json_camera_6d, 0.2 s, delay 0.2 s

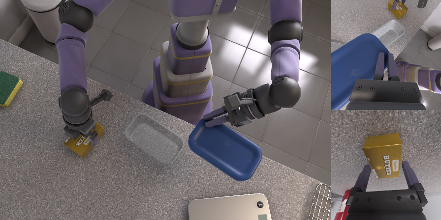R -228 68 812, -14 48 87, 84 51 -15, 68. L 107 24 704, -80 34 49, -18 -92 34, 7. Camera 839, 4 -35 -93
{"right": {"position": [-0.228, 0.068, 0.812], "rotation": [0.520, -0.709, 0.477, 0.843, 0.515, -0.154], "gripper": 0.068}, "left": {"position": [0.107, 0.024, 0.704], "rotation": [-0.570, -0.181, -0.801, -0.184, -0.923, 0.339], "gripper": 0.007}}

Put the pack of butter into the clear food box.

{"right": {"position": [-0.228, 0.068, 0.813], "rotation": [0.520, -0.708, 0.477, 0.843, 0.515, -0.155], "gripper": 0.065}, "left": {"position": [0.107, 0.024, 0.704], "rotation": [-0.570, -0.181, -0.801, -0.184, -0.922, 0.339], "gripper": 0.000}}
